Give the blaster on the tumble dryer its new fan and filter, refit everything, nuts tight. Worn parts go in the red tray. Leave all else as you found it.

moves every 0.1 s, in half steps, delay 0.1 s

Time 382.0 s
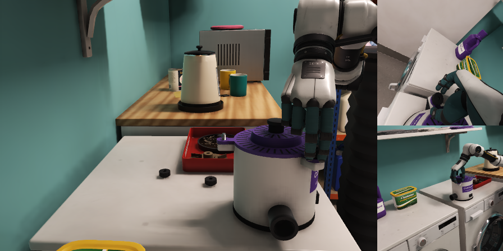C517 R548550374500600501485500401038t515520625i524573626m506573625r490541566l479539559e590529459

R504496500498374498500
R502494500500376498500t500505500i500494500m500495500l500500501
R502494500500388498500t500505500i500494500m500495500
R502494502500408498500t500505500i500494500m500495500
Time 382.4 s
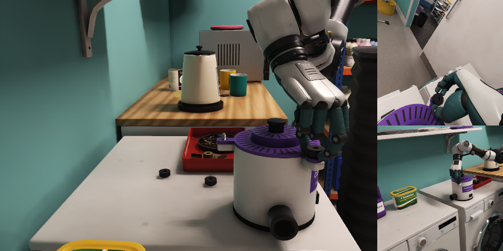C517 R548550374500600500560500420025t515526625i524566626m506567625r490541566l479539560e578516453

R506494503498444498500t500501500i500494500m500495500
R506494503500474500500t499502499i500497499m500499499
R504496504t500508498i499496499m500498499r500500499l500500499
Rt500515496i499495498m500496498r500500497l500500497
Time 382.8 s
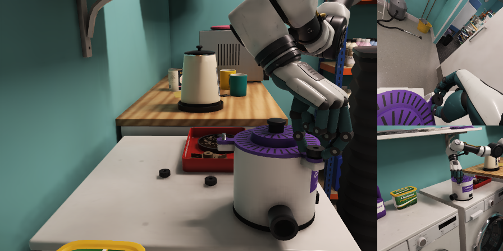C517 R548550374500600500579500438022t516526625i524563626m506564625r490541566l479539560e576508448

Rt501517496i499493498m500494498l501500497
Rr500500497
R504496502500506500500t501518495i498490497m500491497r500500497l501501498
R504496500500532500500t502527490i497486495m500487494l500500498
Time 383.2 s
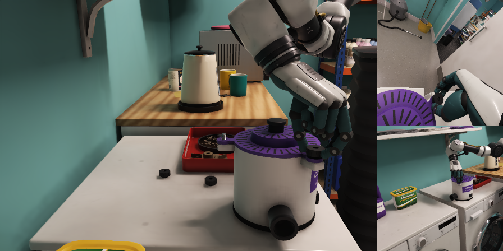C517 R548550374500600500578500437020t515529625i524563626m506564625r490541562l479540556e576509448

R504496502500560500500t503528489i497485495m499486494r500500497l500500498
R504496502500578500500t503529489i498485495m499486494l500500498
R504496502500582500500r500501497l500501498
R504496500500584500500
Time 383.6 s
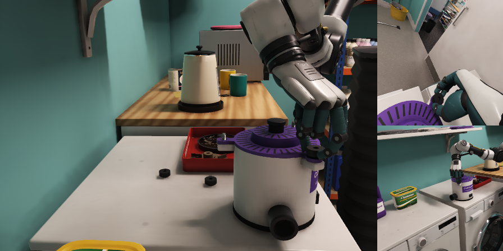C517 R548550374501600500543500410019t515529624i525562626m506564625r490541559l479540554e579521457

R504496500500584500500r500501498l500501498
R502496500500574500500
R502496502500566500500r499501498l500501498
R502496502500560500500
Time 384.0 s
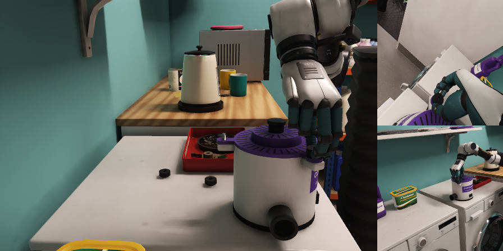C517 R548550374501600499495500400019t515529624i525562626m506564625r490542557l478541551e588529460

R502496502502560500500
R502496502502560502500
R502496502502560502500
R504496502500558502500
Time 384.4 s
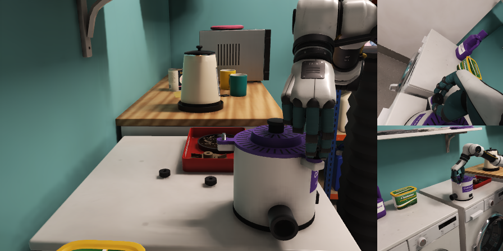C517 R548550374500600500456500410019t515529624i525562626m506564625r490542556l478542551e597531458

R504496502500558500500
R504496502502558500500
R502496502502558500500t505528489i496485494m500485494r500501500
R502496502502558500500
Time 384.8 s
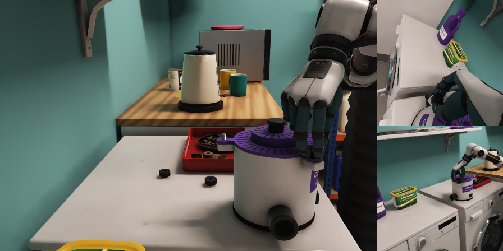C517 R548550374501600499426500433019t515529624i524562626m506564625r490542556l478542551e604530454

R504496502500560500500
R504496502502560500500
R504496502502560500500
R504496500502560500500
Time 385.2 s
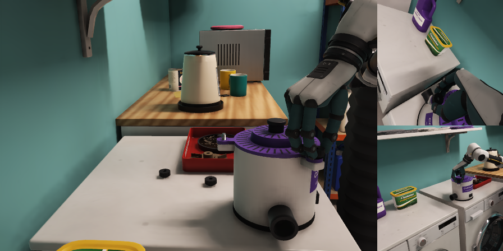C517 R548550373500600500406500467019t516529624i524563626m507564625r490543556l478542551e608527449

R504496500500560500500
R502496502500558500500
R502496502500558498500
R502494502500560498500
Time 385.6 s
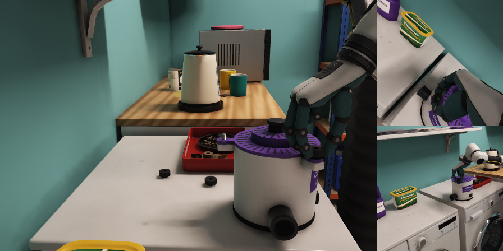C517 R548550373500600499400500505019t515529624i524563626m507565625r490543556l478542551e608520443

R502494502500558500500
R504494504502544500500
R504494504502530500500
R504496504500522498500t509529489i498485495m498484493
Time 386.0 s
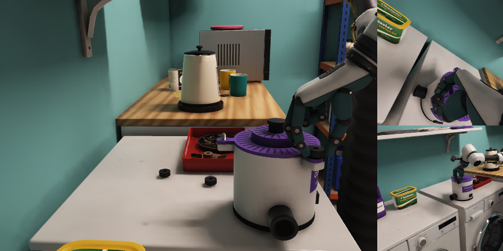C517 R548550373500600500406500534019t512529624i523562625m507565626r490543556l478542551e606513437

R504494502500496500500
hold
hold
hold
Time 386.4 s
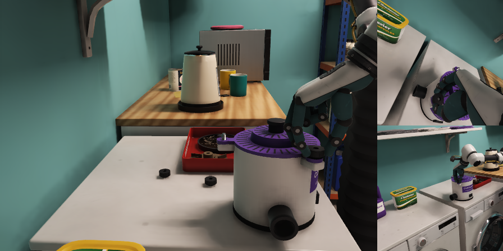C517 R548550373500600500406500533019t513529624i525562625m506565625r490543556l478542551e606513437

hold
Rt506521493i498490496m500489495
Rt502506499i499497499m500497499
Rt500499500i500501500m500501500
Rt500497500i500503500m499503500
Rt501495500i500506500m500505500
Rt501490499i500512499m500511499r500500503l500499501
Rt501492500i499510500m500507500r500499504l501498505
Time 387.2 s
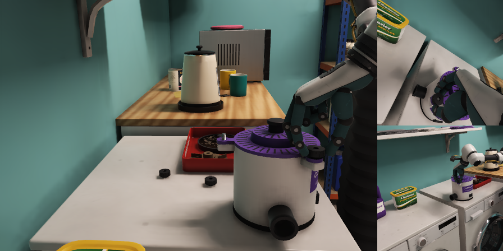C517 R548549373500600500406500533029t514524624i525568626m506570626r490543556l478542551e606513437

Rt501496500i499505500m500503500r500498507l500498504
Rr500499504l500500504
Rr500500503l501499504
Rr500500502l501499504
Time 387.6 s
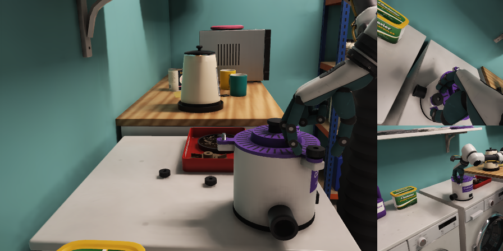C517 R548550373500600500406500533041t515519624i524575625m506575625r490541563l478540556e606513437

R502490502498498500500r500500502
R502482502t500501500
R502472502r500499501
R502464504500498500500
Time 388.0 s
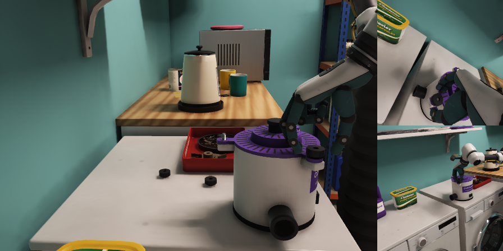C517 R548548373500600499405500532041t515519624i524575625m506575625r490541565l479539559e606513437

R493452511r500499501
R479442526500496500500
R457444550500496500500
R439456572500494500500
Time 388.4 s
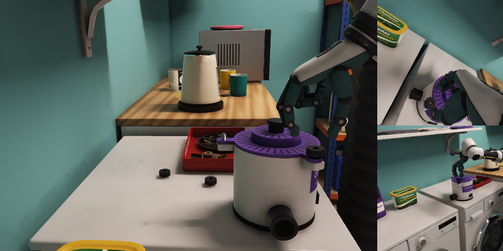C517 R545539376500600499405501530041t515519624i524575625m506575625r490540566l479539559e603514438

R431474584502484500500
R435488584502472500500
R449498573500462500500
R460502562500460502500
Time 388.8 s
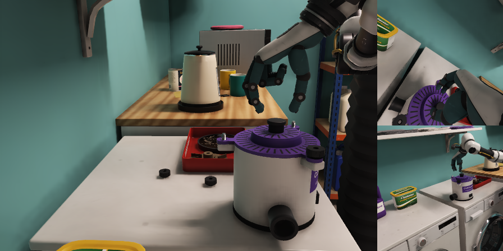C517 R532535392501600500402501518041t515519624i524575625m506575625r490540566l479539559e594523450

R469506553500458502500
R471508547500458502500
R471510545500456500500
R471514545500458500500
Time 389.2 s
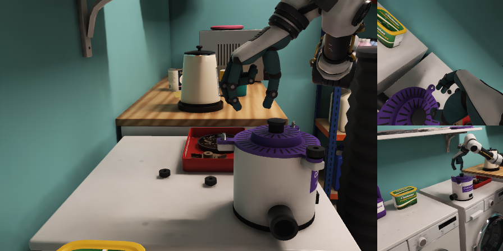C517 R525537401500600499401500490041t515519624i524575625m506575625r490540566l479539559e587530464

R473516548500458500500
R473520548500458500500
R476522544500456500500
R476526542500456500500
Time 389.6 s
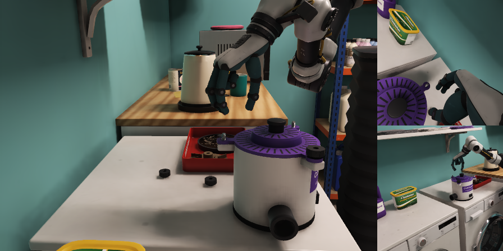C517 R519541410500600500407500462041t515519624i524575625m506575625r490540566l479539559e576533482

R478532542500456500500
R478540544498458500500
R477558546498462500500
R477576548498468500500
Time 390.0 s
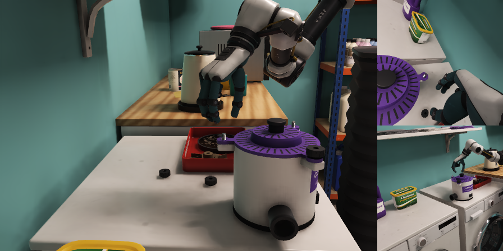C517 R515548418500600500422500437041t515519624i524575625m506575625r490540566l479539559e566529504

R480590540500480500500
R485596531
R494586516
R499568506
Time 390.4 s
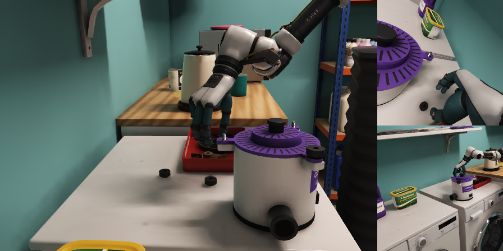C517 R511566426501600500430500428041t515519624i524575625m506575625r490540566l479539559e566529513

R502546500
R502534500
R502518500
hold
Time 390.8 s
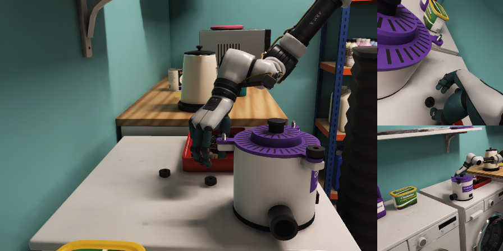C517 R511576426500600500430500429041t515519624i524575625m506575625r490540566l479539559e570532512

hold
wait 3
R500498498
hold
hold
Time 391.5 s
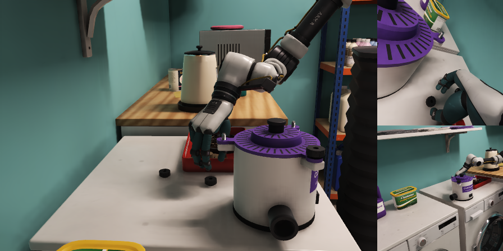C517 R510576426500600500430500429041t515519624i524575625m506575625r490540566l479539559e570532512

R502496498
hold
hold
R498514500
R494530499
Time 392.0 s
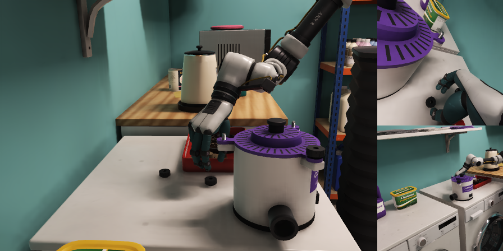C517 R510577426500600500430500429041t515519624i524575625m506575625r490540566l479539559e570532511

R494542499
R496540500
R500536502
R502526500t500505500i500495500m500495500
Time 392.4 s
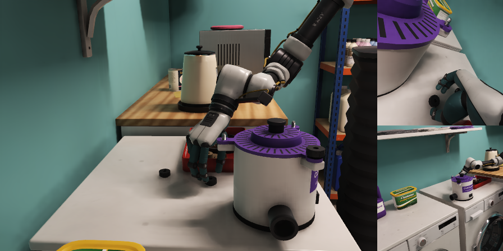C517 R509585426500600500430500429041t515519624i524575625m506575625r490540566l479539559e573534509

R502514500
R502504500498498500500i500495500m500495500
R502498500t500504500i500495500m500495500
Rt500504500i500495500m500495500
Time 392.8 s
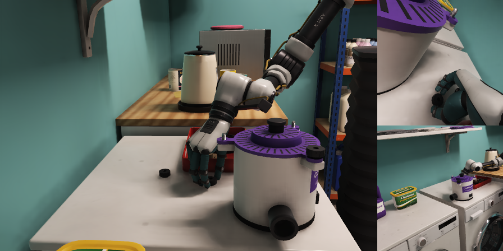C517 R509587426500600499431500428029t515525624i524568625m506569626r490540566l479539559e573535509

Rt500504500i500495500m500495500
Rt500504500i500495500m500495500
Rt500499500i500495500m500499500
Rt500503499i499499499m500498499
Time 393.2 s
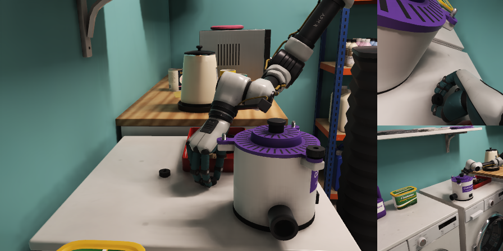C517 R509587426501600499431500428023t515526625i524563626m506565626r490540566l479539559e573535509

Rt501510498i499497499m500496498r500500498l500501499
Rt502515496i499496498m500494497r500500497l501500497
Rt501512497m500495498r500500497l501500497
Rm500494498r500500497l501501497
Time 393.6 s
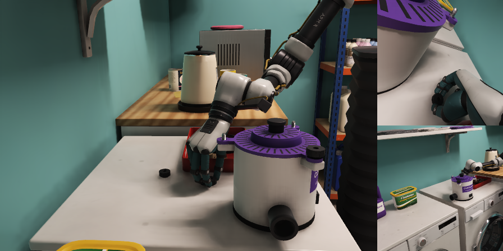C517 R509587426501600499431500428021t515528624i524564625m506564625r490540563l479539557e573535509

Ri499494499r500500497l501500498
R502488500r500500497l500500498
R502476500r500500497l500500498
R504452500502498502500t500512497l500500498
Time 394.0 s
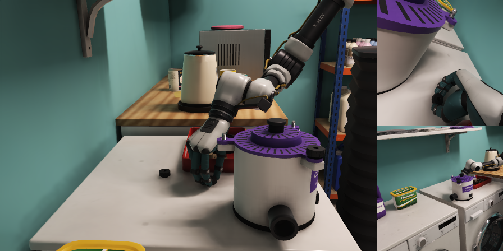C517 R509586426501600499431500428021t515528624i524563626m506564625r490540560l479539554e573534509

R506428501502496502500r500501497l500501498
R510410499500486500500
R514404499500476500500
R518412498500466500500i499494498m500493498r500501499l500501499
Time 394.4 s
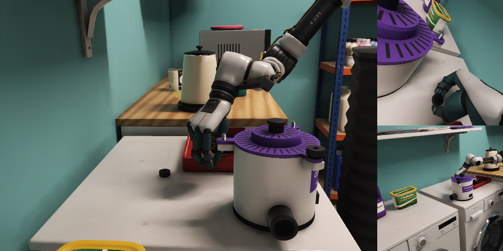C517 R510571426500600500437499423021t515528624i524563626m506564625r490541557l479540552e566529514

R520426498500460500500t501514496i499493498m500492497
R520436498500458498500r500501499l500501499
R522442498500458498500t501515496r499502499
R524446496500460500500
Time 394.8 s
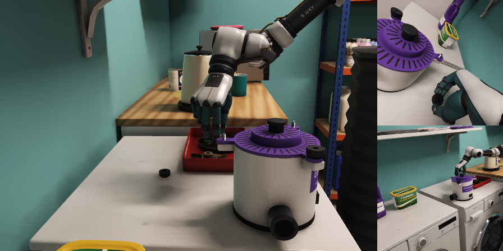C517 R514558425500600500459500409020t515528624i524563625m506564626r490542556l478542551e557517521

R526448497500460500500
R529448495500460500500
R531448495500460500500
R533450495500460498500
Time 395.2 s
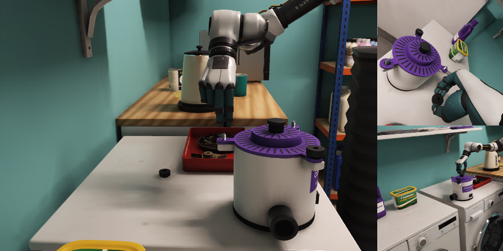C517 R519549425500600500485500401020t515528624i524563625m506564626r490543556l478542551e550507524

R535452495500458498500
R537454494500458500500
R541456492498458500500
R545458490500460500500
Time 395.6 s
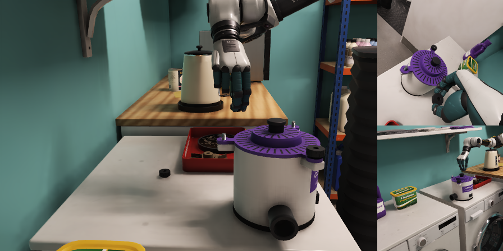C517 R525541424500600500512500401020t515528624i524563625m506564626r490543556l478542551e546500523

R551458491500460500500
R564456486500462500500
R578456482500468498500
R589464475500476498500
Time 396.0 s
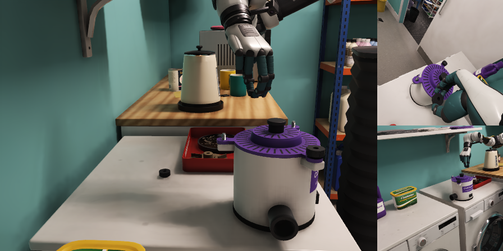C517 R537533421500600499537500407020t515528624i524563625m506564626r490543556l478542551e546502518

R587480472
R571502473500496500500
R548518479
R527530487
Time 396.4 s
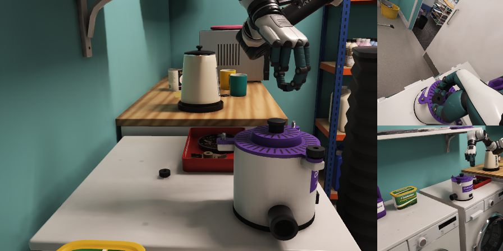C517 R550532416500600499542499409020t515528624i524563625m506564626r490543556l478542551e553515509

R511530495
R504524498
Rt502515496
hold
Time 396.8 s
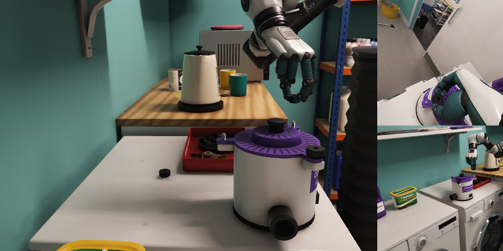C517 R552537416500600499542499409020t515528624i524563625m506564626r490543556l478542551e556519508

hold
R502498500
R502502498
R504506498
